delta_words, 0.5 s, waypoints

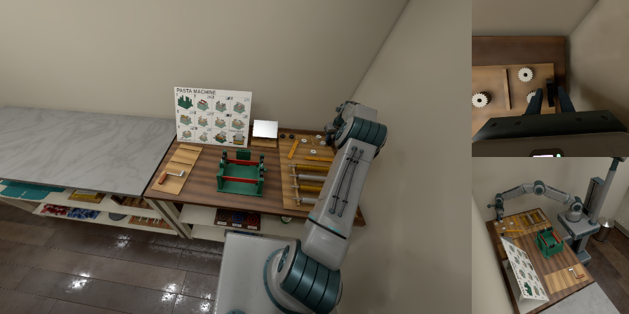R 543 612 671, 14 97 20, 99 -12 -8, 31. Base. Camera 656, 0 75 66, 100 0 0

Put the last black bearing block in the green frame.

R right 0 tipnear 1 close 31 B500500500
